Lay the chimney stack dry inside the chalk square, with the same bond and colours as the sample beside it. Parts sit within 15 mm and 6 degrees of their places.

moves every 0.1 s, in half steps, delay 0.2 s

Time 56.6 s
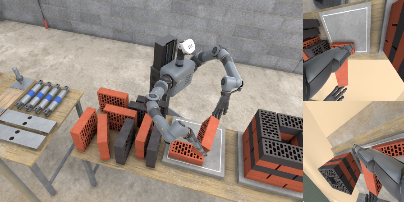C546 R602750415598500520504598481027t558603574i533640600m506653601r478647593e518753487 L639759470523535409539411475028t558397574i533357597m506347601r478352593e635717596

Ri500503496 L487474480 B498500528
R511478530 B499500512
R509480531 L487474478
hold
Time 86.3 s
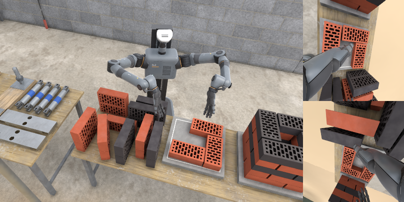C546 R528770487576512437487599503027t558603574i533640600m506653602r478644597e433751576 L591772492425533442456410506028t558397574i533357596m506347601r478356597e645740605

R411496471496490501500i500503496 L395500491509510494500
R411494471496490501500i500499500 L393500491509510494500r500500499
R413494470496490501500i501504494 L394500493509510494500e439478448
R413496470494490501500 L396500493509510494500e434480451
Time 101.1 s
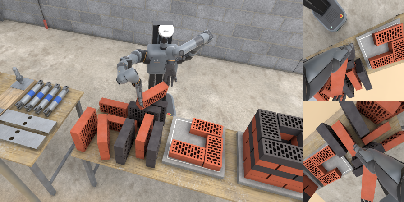C546 R516756499589545507456589495027t558603574i533640600m506653601r477651587e465746577 L553756540504540408506408461028t558397574i533357596m506347601r478354595e617708627

B517501569
R528480523i500499500 B518501571
Ri500503496 L489478488 B519501572
R524482523517514492500 B518501570
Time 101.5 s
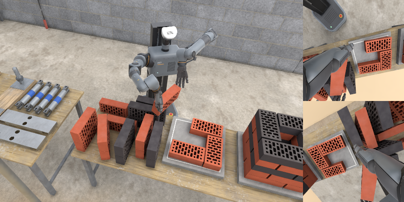C546 R550757491586545523457589487027t558603574i533640600m506653601r477651587e488746557 L579757538521540411513408462028t558397574i533357596m506347601r478354595e626708637

R522484524 B517501564
B514501555
B511501543
Ri500499500 B508501530
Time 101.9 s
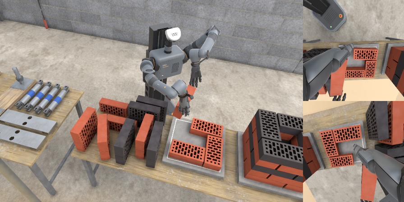C546 R589757491579545541461589478027t558603574i533640600m506653601r477651588e513746543 L607757542538540417520408466028t558397574i533357596m506347601r478354595e632708649

R508480527i500503496 L488478484 B505500515
R506482525518516498500i500499500 L490480482
Ri501504494 L490480482
hold
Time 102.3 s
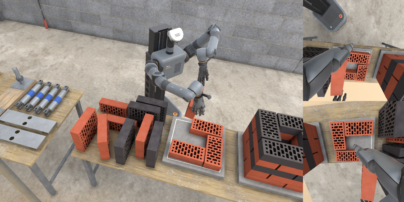C546 R603757492576545547463589475026t558603574i533639602m506653601r477651588e520746539 L617757546545540420523408467028t558397574i533357596m506347601r478354595e634708652

hold
hold
hold
hold
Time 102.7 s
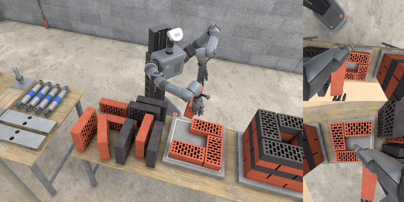C546 R601756492577544546463590476027t558603574i533640600m506653601r477651588e519746539 L616756546544540420523408467028t558397574i533357596m506347601r478354595e634708652

Ri500499500
Ri500503496
hold
R517492529 L491488486
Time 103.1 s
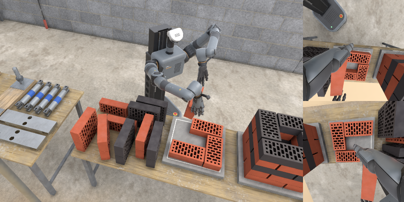C546 R602756492577544546463590476026t558603574i533638602m506653601r477651588e519746539 L616756546545540420523408467028t558397574i533357596m506347601r478354595e634708652

R518506533 L481502488
R518524535518516500500 L475522489480486511500
R517542537i500499500 L475540487
R516558535i500503496 L480556484
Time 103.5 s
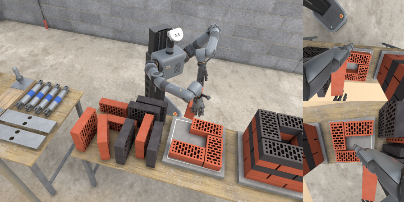C546 R603760493576545546463589475027t558603574i533640600m506653601r477651587e517748538 L614760547544540420523409467028t558397574i533357596m506347601r478354595e634708651

R515568531 L489566480r504531524
R515574529522518499500 L497568476e484498475
R515576531 L499568476
R513576532i500499500 L499568476r504531527
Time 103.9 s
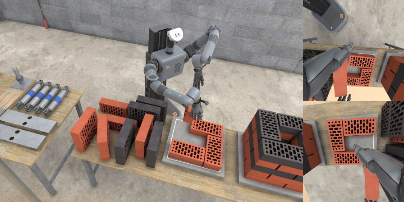C546 R603778494577544546463590475027t558603574i533640600m506653601r477651588e509755535 L611779547543541420523409466028t558397574i533357596m506347601r478351591e633709647

R513576532 L499568476r504534528
R513572530 L498564474r504534529
R513568530i501505494 L498558474r504535529
R513556530 L500546473
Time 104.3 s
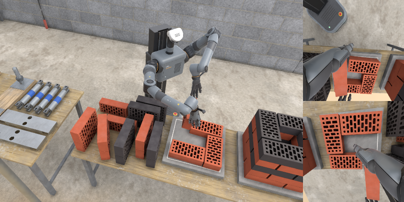C546 R603795494577544546464590475025t558603574i533637603m506653601r477650589e505763534 L611796547543541420523409466028t558397574i533357596m506347601r477350589e632711639

R511542530r503469527 L498530474e464496469
R509526529 L499516476477482509500r504535529
R506514527 L497502478r504534529
R506508527520516500500 L498496480479484509500
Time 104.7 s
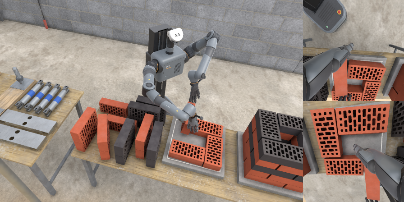C546 R603809494577544546464590475027t558603574i533640600m506653601r477650590e504768533 L611810548543541419523409466028t558397574i533357596m506347601r478350590e628712632

R506504525i500499500 L498492482479484507500
R505502523520514500500i500503496r503470525 L498490480r504531526
R503500524r503471525 L493488479r504532526
R498498527r503471524 L491490479r504532526
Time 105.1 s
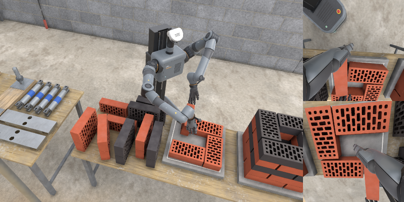C546 R601813493578543546464590476026t558603574i533638602m506653601r478647593e502770533 L610813549543539419522408467028t558397574i533357596m506347601r478352592e626712631

R494496530r503471524 L485490481483484506500
R489494533r503470524 L480488482
R485494534i500499500 L476486483480486504500r504532525
R480492537i500503496r503470523 L470486484
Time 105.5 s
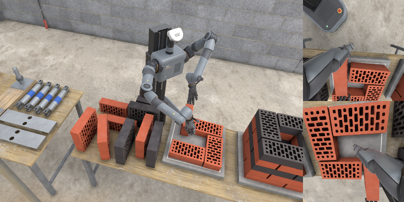C546 R597814494578543545464590476027t558603574i533640600m506653601r478645595e498770534 L607815550544540419522408467028t558397574i533357596m506347601r478354595e624712629

R476494540520512500500i500499500 L464486484
R472496539i501504494 L459488481r503528520
R468498542r503471522e456496512 L454490479
R467502544525516501500e452494515 L452494478479486509500r503526518
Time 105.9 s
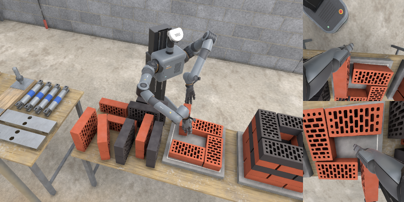C546 R590813495577544545464590474026t558603574i533638602m506653601r478644597e490769535 L600815552544540419522408467028t558397574i533357596m506347601r478359600e619711628

R466508549r503472522 L451498474
R466514551527516500500r503472522 L453502472r503525518
R466520551i500499500 L453508472479484505500r503525518
R472526549i500503496 L459512472r503525520
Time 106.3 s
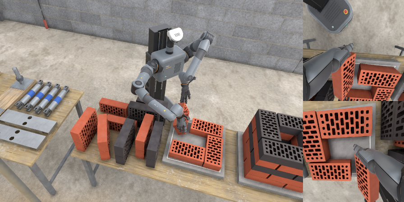C546 R580814498577546545463589473027t558603574i533640600m506653601r478646595e480767539 L591817554543542420525409466028t558397574i533357596m506347601r478358599e614712624

R478530548 L465516471r503525520e417502478
R486530546 L473516471e422504483
R495524542r503469526 L481512471479484505500e433504486
R506516538 L491502471r504529524
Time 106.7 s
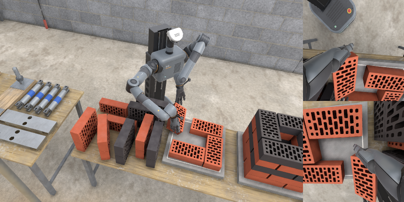C546 R570820501576546545462589473026t558603574i533640600m506653601r478649591e473767542 L582823554543542420525409466028t558397574i533357596m506347601r478353594e604714619

R516506535526518496500i500499500
R518502535i500503496
Ri500499500 L501482467
Ri501504494 Lr504530525
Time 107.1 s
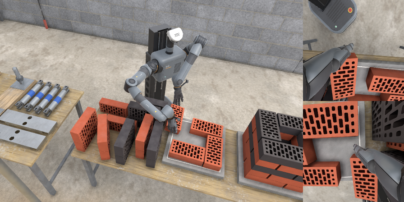C546 R568823502576546545462589474026t558603574i533638602m506653601r478649591e471767543 L580827555543542420524409466028t558397574i533357596m506347601r478353593e602714618

hold
R523500532 L509484465r504531525
R533500529 L519486465479484505500
R545502525 L532488462479486505500
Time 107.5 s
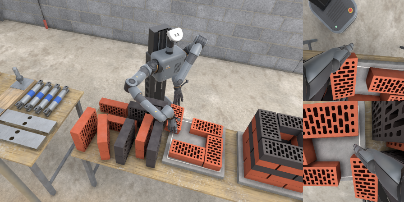C546 R568823502576546546462589474027t558603574i533640600m506653601r478649591e472767543 L580827555543542420525409466028t558397574i533357596m506347601r478352593e602714618

R556506520524520497500i500499500 L546488459r504531526
R563508517i500503496 L558492458480486500500r504531526
R565508516521518495500 L563492459481488498500
R565508514 L561494460481490498500r504531527
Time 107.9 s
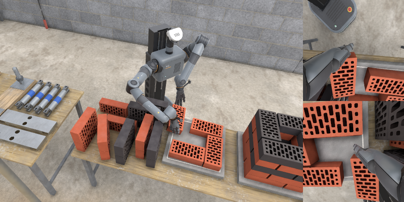C546 R574824500577546545461589476026t558603574i533638602m506653601r478649591e478769540 L587827554541542419527410467028t558397574i533357596m506347601r478351591e608714619

R556508514519518494500 L553494462481490498500r504531526
R544508515r503468526 L540492467483490498500
R530510516517514494500i500499500 L526494472r504532526
R520510514513512495500i500503496r503468525 L518498478485490499500
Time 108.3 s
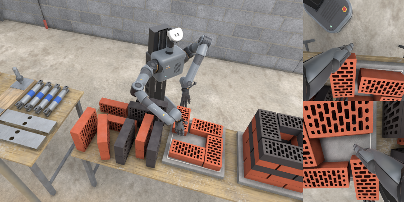C546 R583826498578545544461589477027t558603574i533640600m506653601r478647593e484772537 L597830552540542418525409466028t558397574i533357596m506347601r478352592e612715619

R510510510511510495500r503469524 L509500486487490499500
R500508500507508496500 L506502499491492498500r504530523
R492508490503506497500r503473519 L505506515495494497500r503528521
R493504485503504497500i500499500 L508506519497500495500r503523516
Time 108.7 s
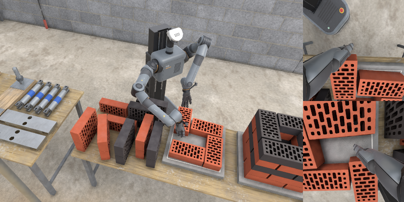C546 R582829496578546543461589476027t558603574i533640600m506653601r479637604e485773537 L598832554539542418522409464028t558397574i533357596m506347601r479361602e611715618

R495494487502502498500r501488508 L504500509497510495500r502513509
R496484493r500497502 L497494497498518492500r501504503e487492507
R497474497i501505494r500503498 L493488485500526490500r500497499
R496472499r500505497 L487488480502532489500r500497498
